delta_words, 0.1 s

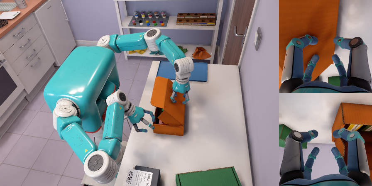R -44 840 615, 59 80 -8, 65 -41 64, 45, tips 0 -30 123, 29 0 123, 0 29 123, -29 0 123. L 118 824 759, -6 100 1, 83 4 55, 47, tips 0 31 123, 30 0 123, 0 -30 123, -30 0 123. Base. Camera 973, -8 71 70, 99 11 0

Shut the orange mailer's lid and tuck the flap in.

R left 20 up 27 near 10 tipnear 6 ccw 10 tipleft 8 close 6t500505498i494500498m500493498r506500498 L right 0 tipaway 0 open 1t500500500i500500500m500498501r500500500 B500500500
